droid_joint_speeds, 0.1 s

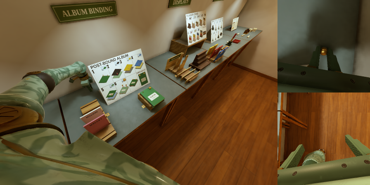R joints 53 120 -22 132 -99 93 11, 305 -432 421, 42 -10 -90, -21 -98 1, 110. L joints 55 62 -70 43 112 -79 -48, 424 631 20, 1 0 -100, 74 67 1, 19. Torso joints 416. Base. Head 26 49. Camera 112 34 590, 59 28 -75, 43 -90 0

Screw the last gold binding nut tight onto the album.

[-0.01, -0.01, 0.01, 0.00, 0.00, 0.00, 0.00, 0.00, 0.07, 0.40, 0.04, 0.59, 0.08, -0.24, 0.44, 0.99, 0.000, 0.000, 0.000, 0.00, 0.00, 0.00]
